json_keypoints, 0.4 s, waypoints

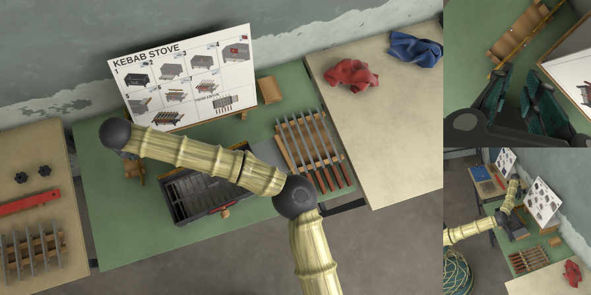R 935 16 188, 13 0 -99, 36 -93 5, 24. Base. Camera 540 -104 1221, 26 -13 -96, -43 -90 0
{"arm": {"points": [919.8, 16.0, 306.7, 927.1, 36.1, 186.6, 942.7, -4.8, 188.7]}, "base": [0.0, 0.0, 0.000]}

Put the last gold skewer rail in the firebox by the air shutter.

{"arm": {"points": [952.0, 62.2, 246.2, 983.0, 67.6, 128.4, 983.0, 24.3, 134.5]}}
